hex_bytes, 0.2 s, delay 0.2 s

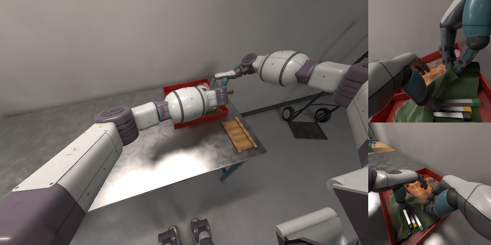R 196 578 645, -31 86 -41, -80 0 60, 0, tips 22 54 151, 32 70 154, 6 67 153. L 102 616 613, -7 97 23, 55 23 -80, 100, tips 21 2 154, 30 -118 155, 6 -118 155. Base. Head -14 54. Camera 673, 0 81 58, 100 0 0

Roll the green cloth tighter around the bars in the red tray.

800800800800800800FFF8008008008008008008008008007B17D880480080080029D800800800800800800800800800800800800800800
